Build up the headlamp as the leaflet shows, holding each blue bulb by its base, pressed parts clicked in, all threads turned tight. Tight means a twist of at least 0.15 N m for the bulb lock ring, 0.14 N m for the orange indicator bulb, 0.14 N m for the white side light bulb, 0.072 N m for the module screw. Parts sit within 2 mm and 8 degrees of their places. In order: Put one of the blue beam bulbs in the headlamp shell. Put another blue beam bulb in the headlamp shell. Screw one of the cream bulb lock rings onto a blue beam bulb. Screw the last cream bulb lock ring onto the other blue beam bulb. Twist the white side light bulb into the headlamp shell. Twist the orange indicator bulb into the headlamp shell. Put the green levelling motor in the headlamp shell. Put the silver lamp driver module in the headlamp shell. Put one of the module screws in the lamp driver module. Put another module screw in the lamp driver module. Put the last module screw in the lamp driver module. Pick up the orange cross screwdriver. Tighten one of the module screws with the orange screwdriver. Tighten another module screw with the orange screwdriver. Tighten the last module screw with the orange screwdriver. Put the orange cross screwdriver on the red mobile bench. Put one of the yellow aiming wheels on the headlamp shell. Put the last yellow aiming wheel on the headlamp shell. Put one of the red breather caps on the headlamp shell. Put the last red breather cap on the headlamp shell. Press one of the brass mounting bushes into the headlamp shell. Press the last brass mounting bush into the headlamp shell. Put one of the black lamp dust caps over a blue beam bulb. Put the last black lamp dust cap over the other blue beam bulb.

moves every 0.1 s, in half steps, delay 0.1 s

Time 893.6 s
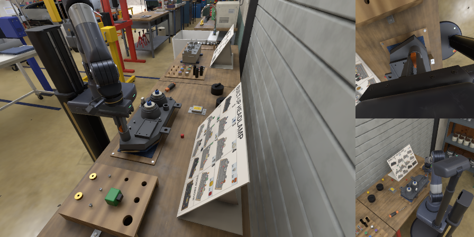C538 R447610375500600499403500525011e418491427

R500500500500500500500
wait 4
R500500500500502500500
R500500500500506500500
hold
hold
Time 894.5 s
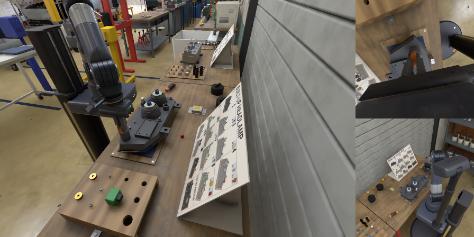C538 R447610375500600499403500526011e418492427

R500500500500504500510
hold
hold
hold
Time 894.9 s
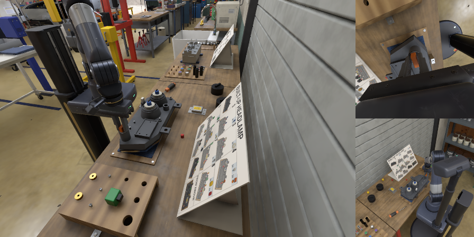C538 R447610375500600499404500527021e418492427

hold
hold
R499472502
R500446500500498500500
R501440487500490500500
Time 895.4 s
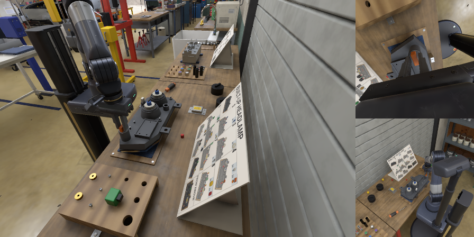C538 R447604375500600499404500527021e416490430

R504452469500476500507
R506476440500456500500
R508498413500436500510
R508512392502418501500
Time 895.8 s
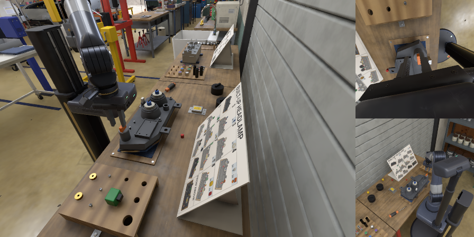C538 R448598362500600499400500495035e417492424

R508518381500408500507
R512520371500402500500
R512520371500402500507
R511518380498408499500
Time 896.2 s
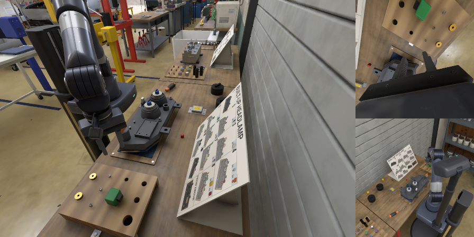C538 R451602334500600501428500430049e423505403

R510520392498416499500
R508530415498434499500
R506542442498454499500
R502544473498476499500
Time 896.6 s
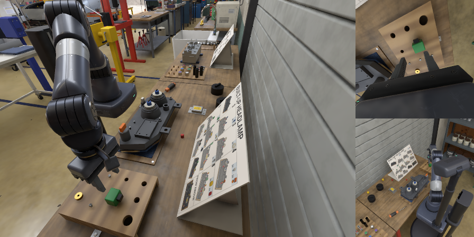C538 R453609315500600501471501404049e426521389

R499542491498490499503
R500528500
R499514502
hold
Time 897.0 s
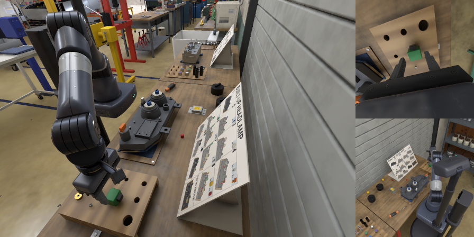C538 R453616314500600501475501403052e426524387

R499500502
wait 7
R499498504
hold
hold
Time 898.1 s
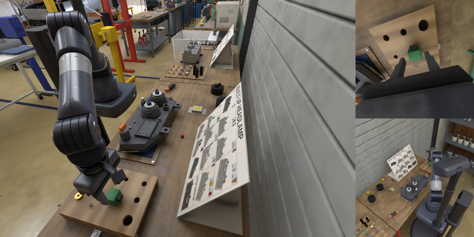C538 R453616314500600500475500403052e426524387

hold
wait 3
R500516500
R500532500499502502500
R497540501
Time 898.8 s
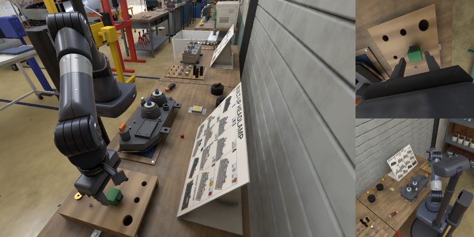C538 R453619314500600500475500403052e427525386

R499534502498500499460
R499520502498500499460
R499504502500500500460
R499498502500500500460
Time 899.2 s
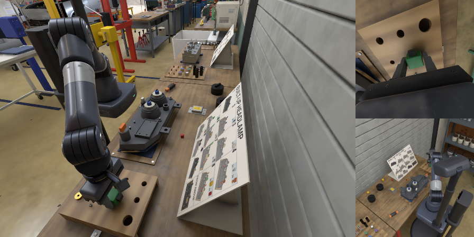C538 R453624314500600500475500403038e427527385

R499498502500500500490
R499498502500500500490
R499498502500500500490
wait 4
R499472502
R500444504
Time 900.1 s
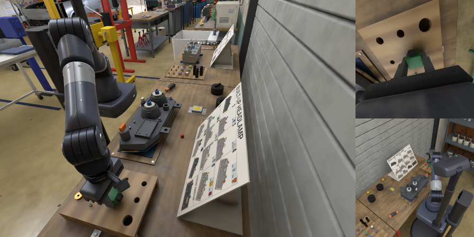C538 R453622314500600500475500403037e427526385

R503432514
R508436529
R518452559
R526468587
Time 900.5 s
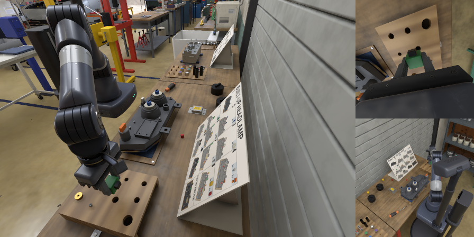C538 R455610321500600500474500403037e426517393

R531478607
R536478622
R538480622
R537480624
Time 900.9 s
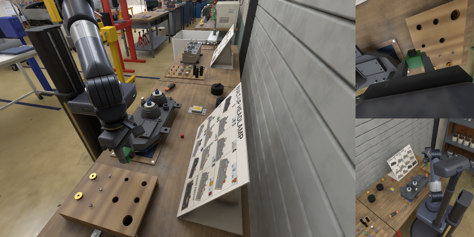C538 R462605346499600499475499403037e428503409

R537480624
R536480622
R536480622
R537480624
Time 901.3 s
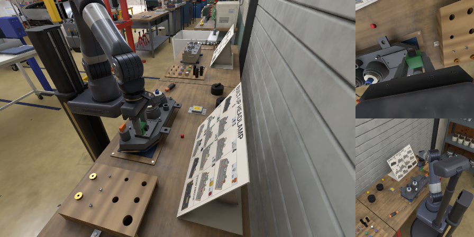C538 R470601373499600499475499403037e427494426

R538480622
R538480622
R537480624
R537480620
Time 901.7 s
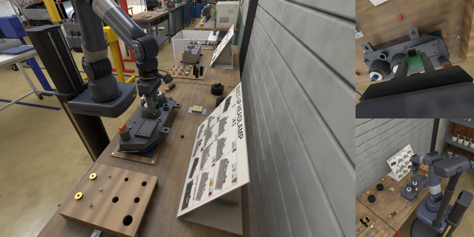C538 R478597399499600499475499403037e424489440

R536482617
R533488603
R524506576
R517524550
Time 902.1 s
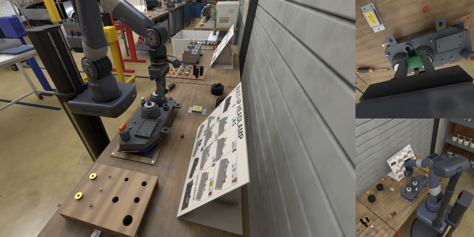C538 R485596422499600499475499403037e422487448

R509536525
R503538508
R500528500
R500514500
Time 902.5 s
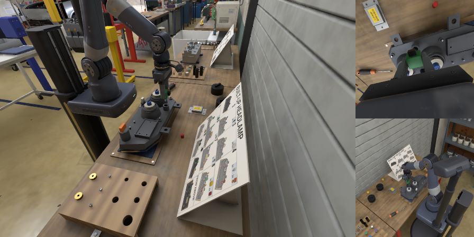C538 R486603425500600500475500403037e427489447

R500504500
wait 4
R499500497
hold
hold
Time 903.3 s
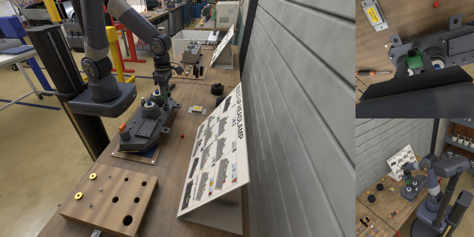C538 R486604425500600500475500403037e428489447

R498498499
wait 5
R501518498
R500534496
R500536496501500498500
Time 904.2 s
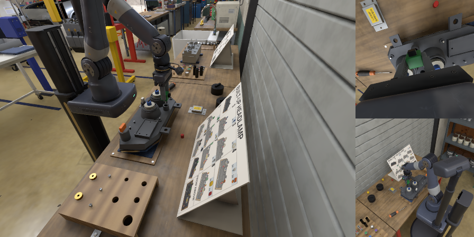C538 R486607425500600500475500403037e430490446

R499530497
R498522499
R500518500
R500516500
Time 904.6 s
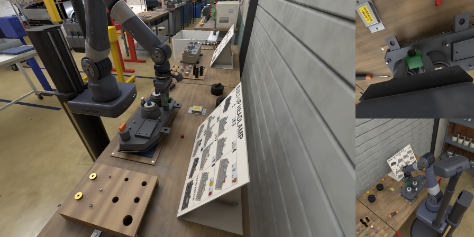C538 R486613424500600500475500403037e434492444

R500518500
hold
hold
R500508500
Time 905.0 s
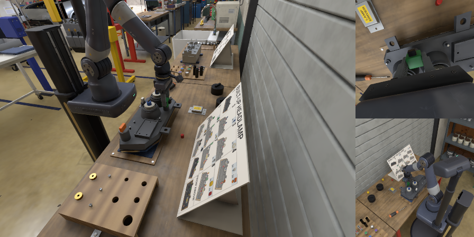C538 R486613424500600500475500403037e434492444

R500496500
R500494500
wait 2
R500496500
R500498500500500500510
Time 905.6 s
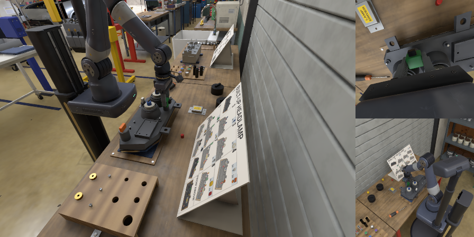C538 R486613424500600500475500403037e434492444

hold
hold
R498500499
hold
hold
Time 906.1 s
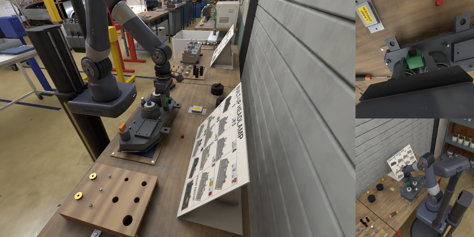C538 R486613424500600500475500403047e434492444

R498472499
R500446500
R509442506
R523456511500500500504
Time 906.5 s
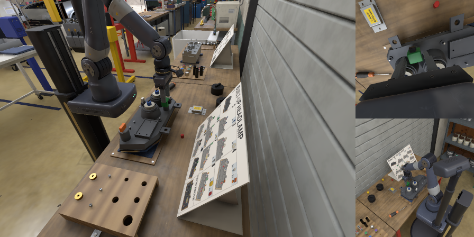C538 R487604425500600500475500403047e428489447

R548484521
R572512530500500500505
R594534539
R606542546501502498505
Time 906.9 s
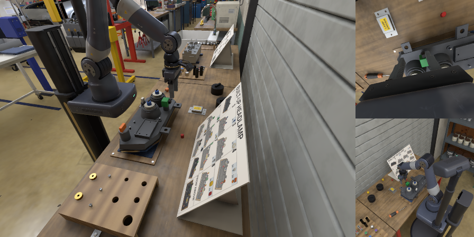C538 R502605431500600499474499403055e439493447

R610544548
R603544545
R582552537
R553556523
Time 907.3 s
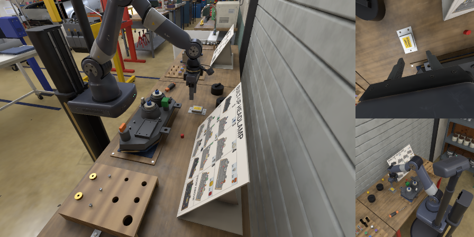C538 R524615441500600499474499404060e458505449

R528554511501502498500
R509546504
R500530500
R498512499
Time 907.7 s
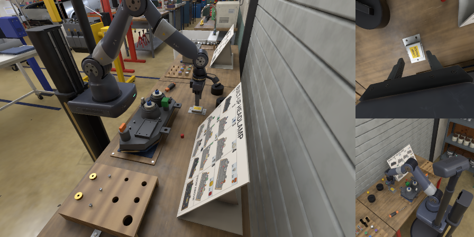C538 R528626443500600500473500404060e465511450

hold
hold
hold
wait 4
R496516500
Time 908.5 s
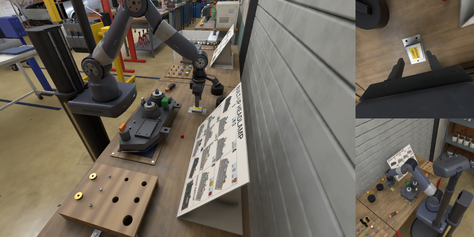C538 R528626442501600500473500404060e465511449

R496534500501500503500
R496540499
R496538499
R496534499
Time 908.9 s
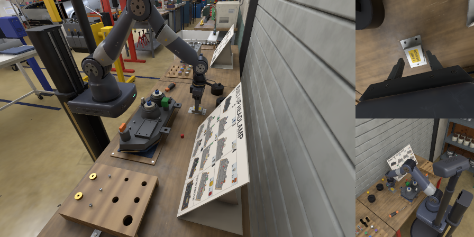C538 R528634442499600500473500404060e469516449

R498528499500500500460
R498514499501500498460
R498504499501500498460
R498498499500500500460
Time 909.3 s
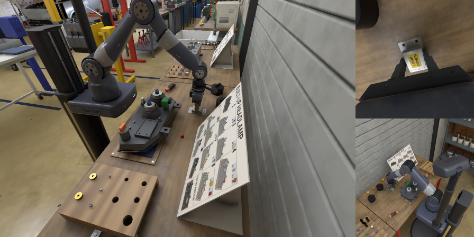C538 R528638442500600501473500404048e471518449

R498498499498500499490
R498498499500500500490
R498498499500500500490
R498498499
